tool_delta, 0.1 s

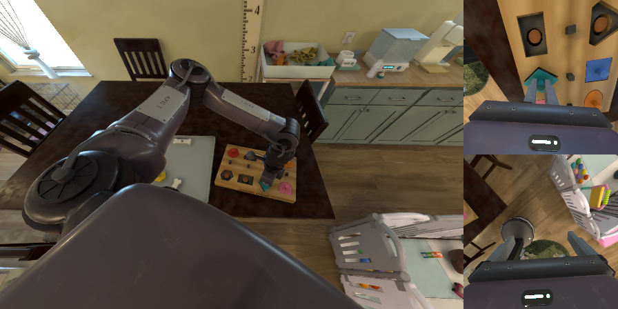R 548 368 4, 0 100 0, 82 0 -57, 110. L 146 603 284, 0 100 0, 47 0 88, 15. Base. Head 35 55. Camera 669, 0 82 57, 100 0 0

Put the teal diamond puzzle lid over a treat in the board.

R500500500 L500500502500500500496 B500500500 E499500
